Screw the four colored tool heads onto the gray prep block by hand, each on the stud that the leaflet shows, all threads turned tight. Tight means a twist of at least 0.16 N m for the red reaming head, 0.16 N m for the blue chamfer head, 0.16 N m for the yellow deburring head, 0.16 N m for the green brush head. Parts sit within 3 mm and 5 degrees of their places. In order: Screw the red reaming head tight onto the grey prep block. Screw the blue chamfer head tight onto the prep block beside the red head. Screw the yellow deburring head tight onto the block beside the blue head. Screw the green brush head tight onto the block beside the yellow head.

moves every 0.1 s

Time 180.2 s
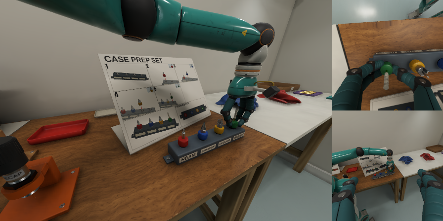C522 R574451220482534592598504518126t500425646i512574647m488574647e602502150 L555545335500600500405500469017t500517645i512484647m488482646e483476322 E541522

Lt500489496m500509497
Lt500487495i500509497m500510496
Lt500490496i500508498m500508497
L500499501500498500500t500497499i500503499m500503499
L500499501500492500500t500501500i500499500m500499500
L500499501500474500500t500502500i500498500m500498500
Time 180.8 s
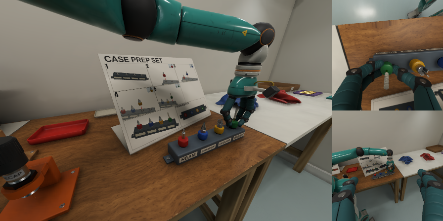C522 R574451220482534592598504518126t500425646i512574647m488574647e602502150 L555545335499600500406499466019t500519646i512483647m488482646e483476322 E541522

L500499501500455500500t500503500i500496500m500497500
L500500500500446499500t500504500i500496500m500496500
L500501499500445499500m500497500
L500501499500444500500i500497500
L501500499500444500500
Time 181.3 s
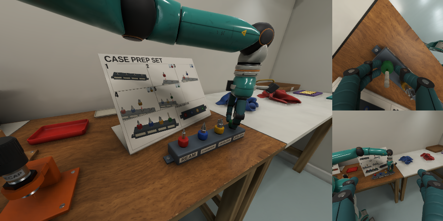C522 R574451220482534592598504518126t500425646i512574647m488574647e602502150 L555545336500600500473500404028t500523646i512478647m488478646e483476322 E541522

L501500500500445500500
L501500500500444500500
L500500500500444500500
L500499500500444500500t500501500
L500499501500444499500
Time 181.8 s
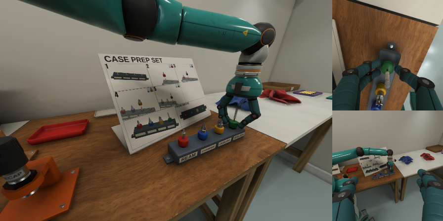C522 R574451220482534592598504518126t500425646i512574647m488574647e602502150 L556545335499600500569500427029t500524646i512477647m488478646e483476322 E541522

L501500501500444499500
L500500501500444500500
L500500500500445500500
L500500500500444500500
L500500500500444500500
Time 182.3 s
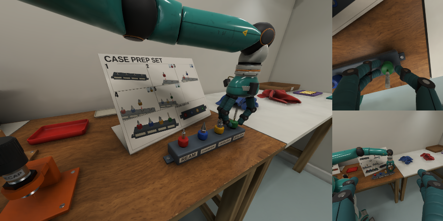C522 R574451220482534592598504518126t500425646i512574647m488574647e602502150 L556545336500600500598500522030t500524646i512477647m488478646e483477322 E541522

L500500500500444500500
L500500501500445500500
L499500501500444500500
L499500500500444500500
L500500500500444499500
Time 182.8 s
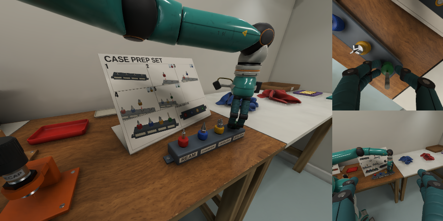C522 R574451220482534592598504518126t500425646i512574647m488574647e602502150 L556545336499600500531500595030t500524646i512477647m488478646e483477322 E541522

L500500500500444499500
L499500500500445500500
L499499500500445500500
L500500500500444500500
L500500500500444500500
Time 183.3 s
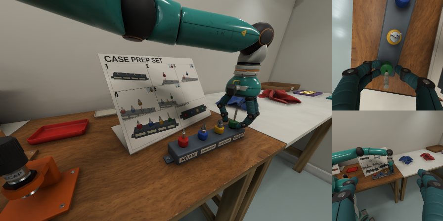C522 R574451220482534592598504518126t500425646i512574647m488574647e602502150 L555545336500600500434500575030t500524646i512477647m488478646e483477322 E541522

L500500499500444500500
L500500499500448499500
L500500499500468499500
L500500500500488500500
hold
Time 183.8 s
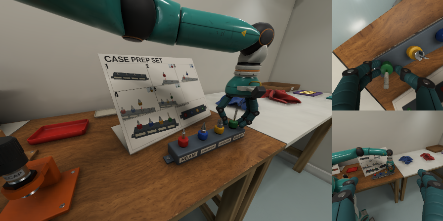C522 R574451220482534592598504518126t500425646i512574647m488574647e602502150 L555545336500600500401500514030t500524646i512477647m488478646e483477322 E541522

hold
L500500500500502500500t500495500i500505500m500504500
L500500500500503500500i500506500m500505500
L500500499500504500500t500495500
L500500499500508500500t500495500i500505500m500505500
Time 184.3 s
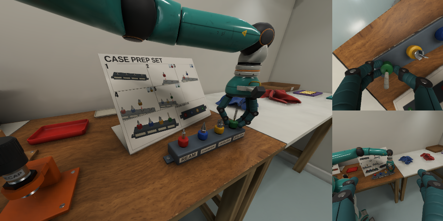C522 R574451220482534592598504518126t500425646i512574647m488574647e602502150 L555545336500600500401500517021t500520646i512482647m488481647e483477322 E541522

L500500500500526500500t500495498i500504498m500503499
L500500501500545500500t500488495i500509496m500509497
L500500501500553500500t500482492i500513495m500513495
L500499500500555501500t500486494i500510496m500510496
L500499500500556501500t500487495i500510497
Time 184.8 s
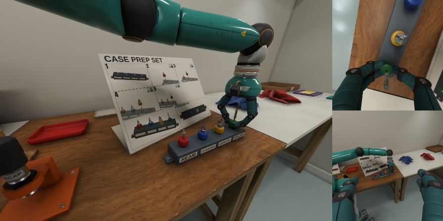C522 R577451214481534592598504519126t500425646i512574647m488574647e606502144 L557546330500600500440500580017t500517645i512484646m488483646e485477315 E541522

L500499500500556500500
L500499500500556500500i500509497
L500499499500555500500
L500499499500555501500t500486494i500510496m500511496
L500499499500556501500t500484493i500511496m500512496
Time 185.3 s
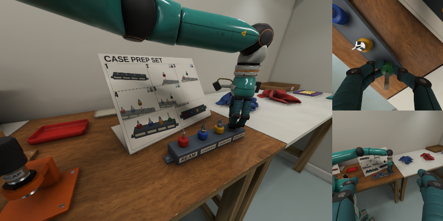C522 R577451214481534592598504519126t500425646i512574647m488574647e606502144 L557546330500600500538500593017t500518645i512485646m488483646e485477315 E541522

L500499499500556500500t500482492i500512495m500513495
L500498499500556500500
L499498499500556500500m500512496
L499498499500556500500i500512496
L499498499500555500500
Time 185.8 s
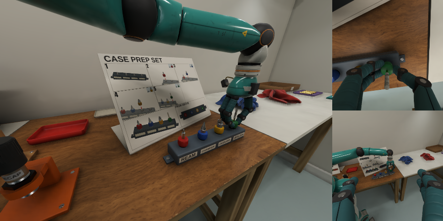C522 R577451214481534592598504519126t500425646i512574647m488574647e606502144 L558546329500600500599500515016t500518645i512485646m488484646e485477314 E541522

L499498499501556500500
L499498499501556500500t500483493i500511496
L499498499500555501500
L498498499500555501500
L498498500500555500500t500484494i500511496m500511496
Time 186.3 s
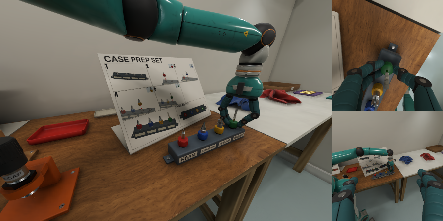C522 R577451214481534592598504519126t500425646i512574647m488574647e606502144 L558546329500600500563500422016t500518645i512485646m488484646e485477314 E541522

L498499500500556500500
L498498500500556500500t500485494i500510496
L498498500500556501500m500510496
L498498500500555501500t500486494
L498498500500555500500
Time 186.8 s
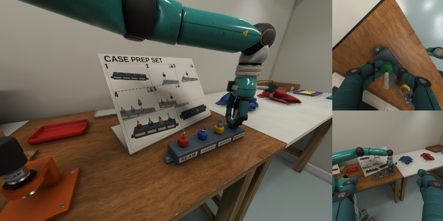C522 R577451214481534592598504519126t500425646i512574647m488574647e606502144 L558546329499600500466500406017t500517645i512484646m488483646e485477315 E541522

L499498501500556500500
L499498501500556500500
L499498501500551500500t500488495i500508497m500509497
L499498501500532500500t500491497i500507498m500507498
Lt500490496
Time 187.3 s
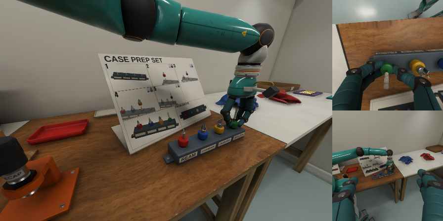C522 R577451214481534592598504519126t500425646i512574647m488574647e606502144 L557546329500600500405500468017t500518645i512484647m488483646e485477315 E541522

L500498500500502500500
L500499500t500491496m500508497
hold
Lt500493498i500505498m500506498
L500499500500498500500t500498499i500502499m500502499
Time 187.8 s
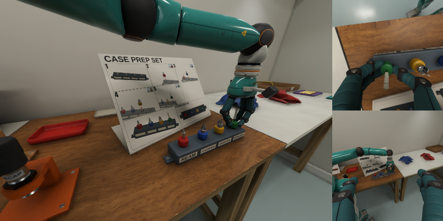C522 R574451220482534592598504518126t500425646i512574647m488574647e602502150 L555545335500600500404500470018t500518645i512484647m488483647e483477322 E541522

L500499501500492500500t500501500i500499500m500499500
L499499500500474500500t500502500i500498500m500498500
L499499500500455500500t500503500i500496500m500497500
L500500500500446500500t500504500i500496500m500496500
L500500500500444500500i500495500
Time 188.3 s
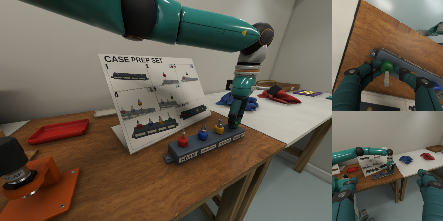C522 R574451220482534592598504518126t500425646i512574647m488574647e602502150 L555545336500600500444500417026t500523646i512479647m488479647e483476322 E541522

L501500499500444500500
L501500500500444500500i500498500
L501500500500444500500
L500500500500444500500
L500500500500445500500
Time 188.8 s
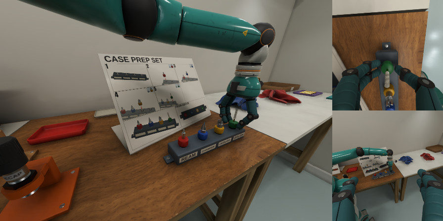C522 R574451220482534592598504518126t500425646i512574647m488574647e602502150 L556545335500600500543500410030t500524646i512476647m488477647e483476322 E541522

L500500500500445500500
L500500500500444500500
L501500500501444500500
L501500501501444500500
L500499501500444499500
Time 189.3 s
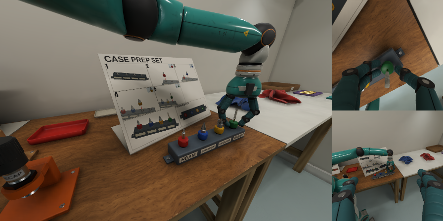C522 R574451220482534592598504518126t500425646i512574647m488574647e602502150 L556545336499600500600501491030t500524646i512476647m488477647e484477321 E541522

L499499501500444499500
L499500501500444500500
L500500500500444500500
L500500500500445500500
L500500500500444500500
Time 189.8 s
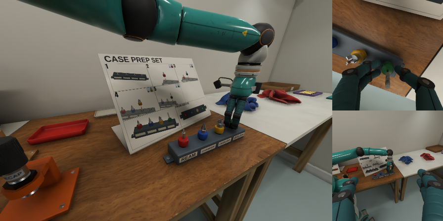C522 R574451220482534592598504518126t500425646i512574647m488574647e602502150 L556545336500600500558500581030t500524646i512476647m488477647e483477322 E541522

L500500500500444500500
L500500500500445499500
L499499500500444499500
L499499500500444500500
L500500500500444500500
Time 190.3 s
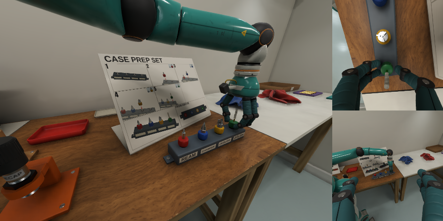C522 R574451220482534592598504518126t500425646i512574647m488574647e602502150 L555545336500600500460500592030t500524646i512476647m488477647e483477322 E541522

L500500500500444500500
L500500500500444500500
L500500499500444499500
L500500499500448499500
L499500500500467500500
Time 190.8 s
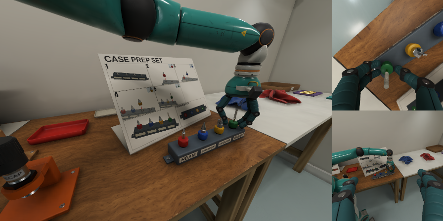C522 R574451220482534592598504518126t500425646i512574647m488574647e602502150 L555545336500600500402500518030t500524646i512476647m488477647e483477322 E541522

hold
hold
hold
L500500500500501500500t500495500i500506500m500505500
L500500500500502500500
L500500499500504500500t500495500i500506500m500505500
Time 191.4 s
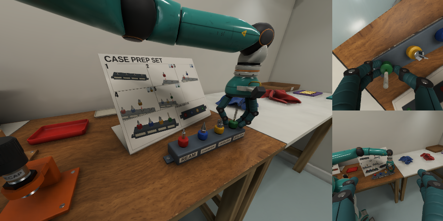C522 R574451220482534592598504518126t500425646i512574647m488574647e602502150 L555545336499600500401499515023t500520646i512480647m488480647e483477322 E541522

L500500499500509500500i500502500
L500500500500526500500t500493498i500506498m500505498
L500500500500544500500t500485493i500512495m500511495
L500500501500554500500t500480491i500516494m500516494
L500499500500555500500t500482492i500513495m500514495
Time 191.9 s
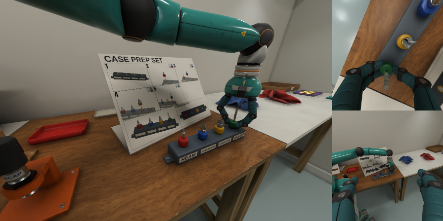C522 R577451214481534592598504519126t500425646i512574647m488574647e606502144 L557546329500600500425500566016t500517645i512484646m488483646e484477315 E541522

L501499500500555501500t500484493
L501499500500556501500t500487495i500510497m500511497
L500499499500556500500
L500499499500555500500t500486494m500511496
L500499499500556500500t500484493i500511496m500512495
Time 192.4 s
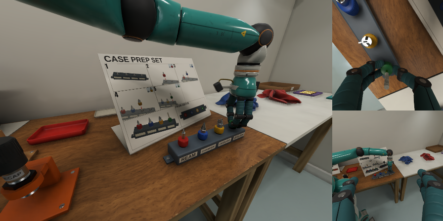C522 R577451214481534592598504519126t500425646i512574647m488574647e606502144 L557546330500600500518500598017t500518645i512484646m488483647e485477315 E541522

L500499499500556501500t500483492i500512495m500513495
L500499499500555501500t500482492
L500499499500556500500t500483493i500511496
L499499499500556500500
L499499499500556500500
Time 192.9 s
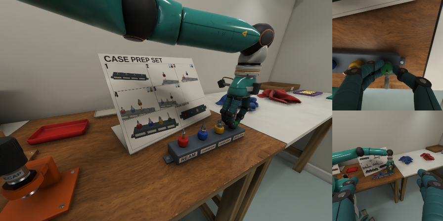C522 R577451214481534592598504519126t500425646i512574647m488574647e606502144 L558546330500600500594500535016t500518645i512485646m488484646e485477314 E541522

L499499499500556501500
L499499499500556501500
L499499499500555500500
L498499499500555500500
L498499499500556500500m500511496
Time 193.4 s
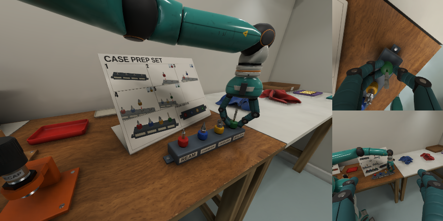C522 R577451214481534592598504519126t500425646i512574647m488574647e606502144 L558546329500600500578500437016t500518645i512484646m488484646e485477314 E541522

L498499500500556500500
L498499500500556500500
L498499500501555501500
L498499500501556501500
L498498500500555501500
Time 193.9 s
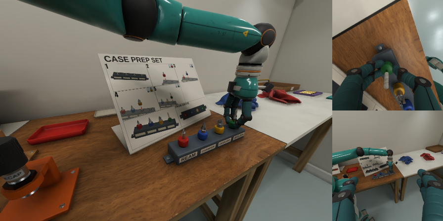C522 R577451214481534592598504519126t500425646i512574647m488574647e606502144 L558546329500600500486500401016t500517645i512484646m488483646e485477315 E541522

L498498501500556500500
L498499501500556500500t500485494i500511496
L499499501500555500500
L499499501500552501500
L499498501500533500500i500510496m500511496
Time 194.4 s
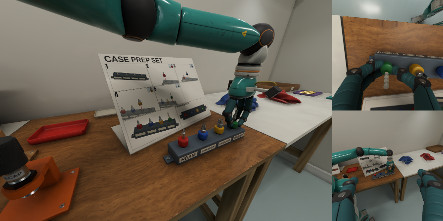C522 R574451220482534592598504518126t500425646i512574647m488574647e602502150 L555545335500600500408500461017t500517645i512484647m488483647e483477322 E541522

Lt500490496i500507497m500508497
hold
Lt500488495i500508497m500509497
Lt500492497i500506498m500506498
L500499500500498500500t500497499i500502499m500502499
L500499501500493500500t500501500i500499500m500499500
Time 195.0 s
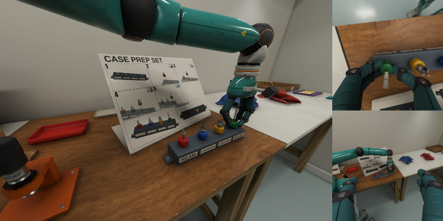C522 R574451220482534592598504518126t500425646i512574647m488574647e602501150 L555545335500600500405500469018t500518645i512483647m488482647e482476322 E541522

L501499500500475500500t500502500i500498500m500498500
L501499500500457500500t500503500i500497500m500497500
L500500500500449500500t500504500i500496500m500496500
L500501499500447500500t500504500i500496500
L500501499500446500500
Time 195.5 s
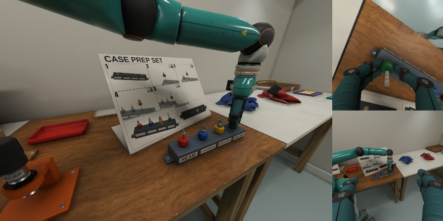C522 R574451220482534592598504518126t500425646i512574647m488574647e602502150 L556545336500600500450500413028t500523646i512479647m488478647e483476322 E541522

L501500499500447500500t500501500
L501500500500448500500
L501500500500447500500
L500500500500446500500
L500500500500447499500
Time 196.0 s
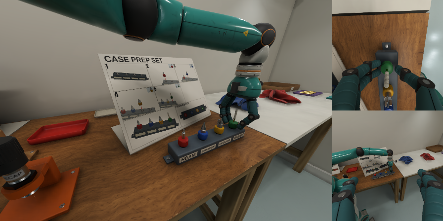C522 R574451220482534592598504518126t500425646i512574647m488574647e602502150 L556545335499600500545500411030t500524646i512477647m488477647e484477322 E541522

L500500501500447499500
L500500501500447500500
L500499500500447500500
L500499500500447500500
L500500501500447500500
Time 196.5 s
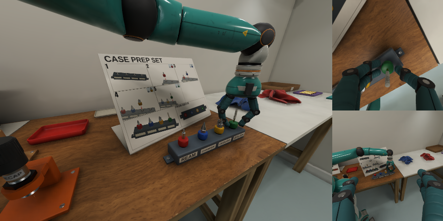C522 R574451220482534592598504518126t500425646i512574647m488574647e602502150 L556545336500600500599500489030t500524646i512477647m488477647e483476322 E541522

L500500501500447500500
L500500501500446500500
L500500500500447500500
L500500500500447500500
L500500500500451500500
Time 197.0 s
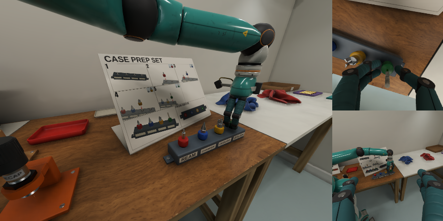C522 R574451220482534592598504518126t500425646i512574647m488574647e602502150 L556545336500600500564500577030t500524646i512477647m488477647e484477322 E541522

L500500500500468500500
hold
hold
hold
L499499501500501500500t500495500i500506500m500506500
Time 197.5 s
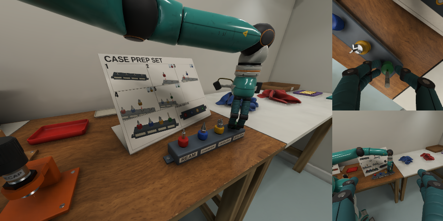C522 R574451220482534592598504518126t500425646i512574647m488574647e602502150 L556545336499600500541500591029t500524646i512477647m488477647e484477322 E541522

L499499501500502500500
L499500501500504500500t500495500i500506500m500506500
L500500500500508500500t500495500i500506500m500506500
L500500500500525500500t500499500i500506500m500501500
L500500500500542500500i500503499m500500499
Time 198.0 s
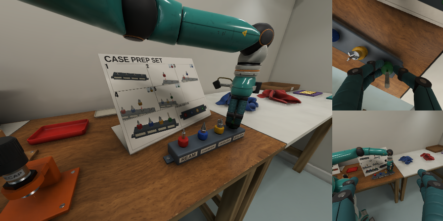C522 R574451220482534592598504518126t500425646i512574647m488574647e602502150 L556545336499600500564500577020t500520646i512485647m488482648e483477322 E541522

L501500500500550500500t500486494i500509496m500511495
L501500500500552500500t500475488i500516492m500520492
L501500499500552500500t500475488i500516493
L501499499500553500500t500475488i500516493m500520492
L501499498500552500500t500472486i500518492m500523490
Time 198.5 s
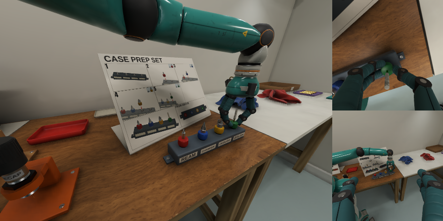C522 R577451214481534592598504519126t500425646i512574647m488574647e606502144 L558546330500600500600500493015t500518645i512487646m488483646e485477314 E541522

L500499498500550500500t500470484i500520491m500525489
L500499498500539500500t500469483i500521490m500526488
L499499498500526500500
L499499498500520500500
L499499499500518500500
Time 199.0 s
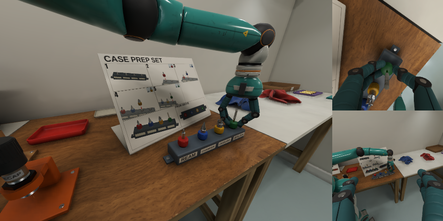C522 R577451214481534592598504519126t500425646i512574647m488574647e606502144 L558546330500600500579500439015t500517645i512488646m488483646e485477314 E541522

L499499499500518500500
L499499499500518500500
L499499499500518501500
L498499499500518501500
L498499499500518500500
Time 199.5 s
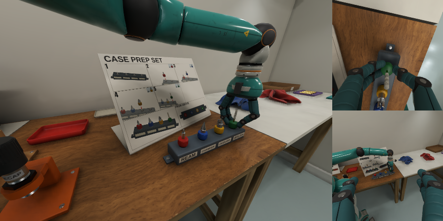C522 R577451214481534592598504519126t500425646i512574647m488574647e606502144 L558546329500600500554501416015t500517645i512488646m488483646e486477314 E541522

L498499499500518500500
L498499499500518500500
L498499499500519500500
L498499499500519501500
L499499500500518501500
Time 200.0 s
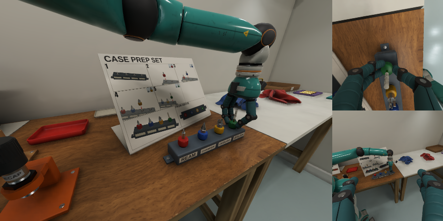C522 R577451214481534592598504519126t500425646i512574647m488574647e606502144 L558546329500600501523501403015t500517645i512487646m488484646e485477314 E541522

L499499500500513500500
L498499500500509500500
L500500500500497500500
hold
hold
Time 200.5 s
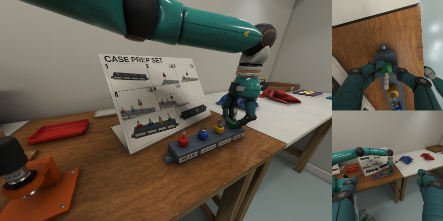C522 R574451220482534592598504518126t500425646i512574647m488574647e602502150 L557545335500600500518500402015t500517645i512487646m488483647e484477321 E541522

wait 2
L499499500t500482492i500512495m500516494
L499498500t500498500i500501500m500502500
Lt500501500i500499500m500499500
L499495500t500502500i500498500m500498500
L499483500t500503499i500497499m500497499
L499470500t500507499i500491499m500493499
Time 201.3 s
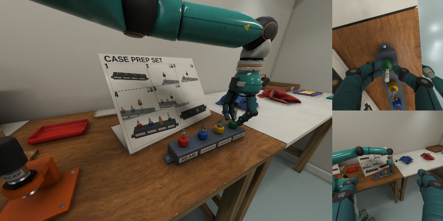C522 R577451214481534592598504519126t500425646i512574647m488574647e606502144 L558541329500600501519501402022t500521645i512483646m488480647e485475315 E541522

L498462500503500496500t500512500i500485500m500488499
L495460500507501492500i500487501m500490500
L492466502511505487500m500494500
L490471502514508484500
L487472503516508483500
